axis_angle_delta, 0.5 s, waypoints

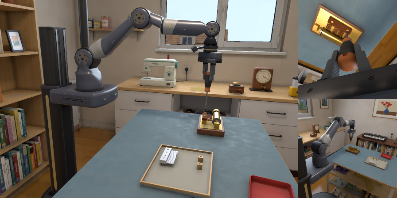R 700 45 246, 1 0 -100, -77 63 0, 31. Base. Camera 779 -1085 422, -31 92 -26, 95 32 2

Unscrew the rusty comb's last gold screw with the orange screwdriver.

position: 0.0 -0.2 0.0; rotation: 0.01 0.00 -1.00 63.2; gripper: 2.1
base: 0.0 0.0 0.1
